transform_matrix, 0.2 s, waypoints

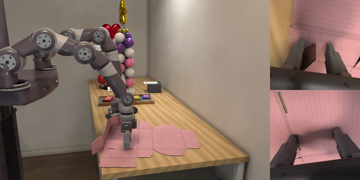R 513 -75 15, 0 0 -100, 1 100 0, 76. L 460 171 23, -1 0 -100, 100 -1 -1, 44. Base. Camera 584 -1219 572, -3 97 -25, 100 2 -1
right matrix: -1.000 0.008 0.005 0.513 0.008 1.000 -0.001 -0.075 -0.005 -0.001 -1.000 0.015; gripper: 0.076
left matrix: 0.012 1.000 -0.012 0.460 1.000 -0.012 -0.004 0.171 -0.004 -0.012 -1.000 0.023; gripper: 0.044
base: 0.000 0.000 0.000

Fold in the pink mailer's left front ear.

right matrix: -1.000 0.000 0.000 0.511 0.000 1.000 0.001 -0.076 0.000 0.001 -1.000 0.004
left matrix: -0.006 1.000 -0.009 0.483 1.000 0.006 -0.001 0.142 -0.001 -0.009 -1.000 0.022
base: 0.000 -0.001 -0.001
